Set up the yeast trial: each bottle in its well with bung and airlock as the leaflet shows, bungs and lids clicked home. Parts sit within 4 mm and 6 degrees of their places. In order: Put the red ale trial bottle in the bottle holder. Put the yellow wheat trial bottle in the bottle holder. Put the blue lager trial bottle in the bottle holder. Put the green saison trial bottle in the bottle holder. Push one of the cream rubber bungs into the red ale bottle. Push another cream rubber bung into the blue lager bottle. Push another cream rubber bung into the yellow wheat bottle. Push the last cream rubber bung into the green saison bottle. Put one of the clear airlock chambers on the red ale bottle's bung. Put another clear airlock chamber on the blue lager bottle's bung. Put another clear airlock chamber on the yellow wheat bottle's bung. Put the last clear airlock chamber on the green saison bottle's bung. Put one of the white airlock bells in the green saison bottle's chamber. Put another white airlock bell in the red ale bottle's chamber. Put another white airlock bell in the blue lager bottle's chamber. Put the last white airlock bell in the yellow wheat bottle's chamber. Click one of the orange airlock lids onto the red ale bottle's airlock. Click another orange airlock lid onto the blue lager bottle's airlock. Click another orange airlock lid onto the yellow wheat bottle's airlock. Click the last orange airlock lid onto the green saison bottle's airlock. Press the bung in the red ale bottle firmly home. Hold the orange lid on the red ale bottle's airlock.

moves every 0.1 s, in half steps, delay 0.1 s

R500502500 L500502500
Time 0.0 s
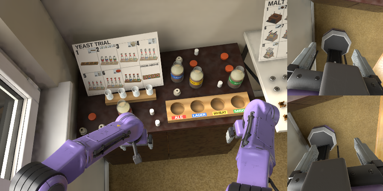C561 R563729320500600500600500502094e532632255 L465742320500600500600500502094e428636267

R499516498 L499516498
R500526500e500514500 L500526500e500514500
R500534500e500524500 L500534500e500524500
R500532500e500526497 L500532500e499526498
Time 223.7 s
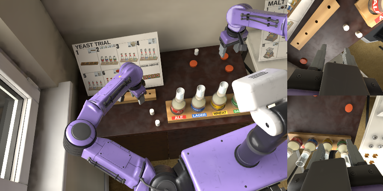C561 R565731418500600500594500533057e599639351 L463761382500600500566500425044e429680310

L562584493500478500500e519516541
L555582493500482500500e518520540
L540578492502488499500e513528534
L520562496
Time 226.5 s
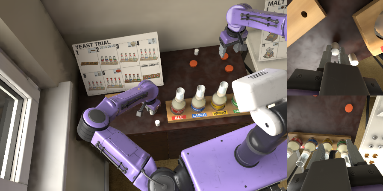C561 R565731418500600500594500533057e599639351 L476791380500600500576500435021e435691323

L500480500
L500490500
hold
hold
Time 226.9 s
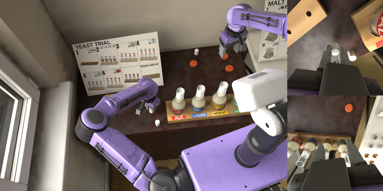C561 R565731418500600500594500533057e599639351 L476787380500600500576500435021e435688322

hold
L500496500
L500478500500502500500e494490490
L500448500501504502500e490476479
L499424498500506503500e492460472
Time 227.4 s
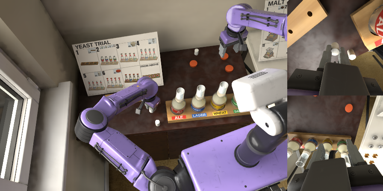C561 R565731418500600500594500533057e599639351 L476783380500600500575500434021e434686321

L499400498500508503500e497448469
L500388500500510503500e499448467
L503382500500512503500e501448467
L500380500500512503500e506448469
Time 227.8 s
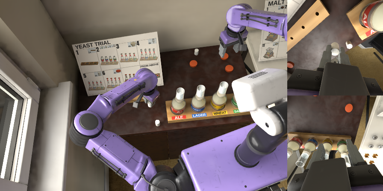C561 R565731418500600500594500533057e599639351 L475763380498600501572502430021e433677314

L500380500498512501500e510448471
L506382500498510501500e515450474
L526388499498512504500e525450487
L550398500498512504500e537448500
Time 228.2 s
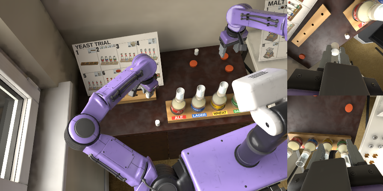C561 R565731418500600500594500533057e599639352 L476742380498600501567503426021e434670310

L582426501500512503500e548450520
L606456502500510503500e557456533
L623484501500510503500e564466545
L625504499501510502500
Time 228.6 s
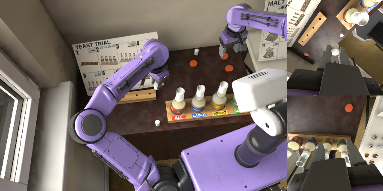C561 R565731418500600500594500533057e599639351 L492725380495600501561504421021e446659315

L609526500500508500500
L588546499502506499500
L551552499502504499500
L523550499
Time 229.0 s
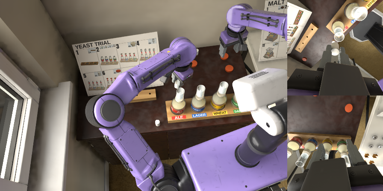C561 R565731418500600500594500533057e599639351 L511728380494600502557505418021e456657322

L503536500
hold
hold
hold
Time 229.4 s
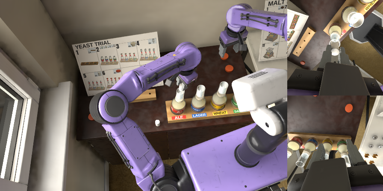C561 R565731418500600500594500533057e599639351 L512733380494600502556505417021e456658323

hold
L496520498e491510502
L492530496499500498500
L492536496
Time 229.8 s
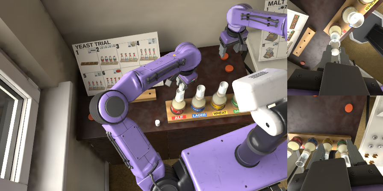C561 R565731418500600500594500533057e599639351 L512733380494600503556505417021e455659323

L494536500
L497536500
L500538500
L500538500
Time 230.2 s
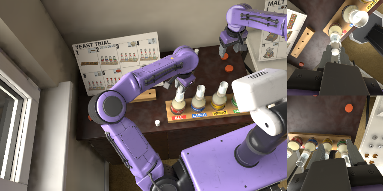C561 R565731418500600500594500533057e599639351 L511738380495600502556504417021e454661325

L498534501
L498524501
hold
hold
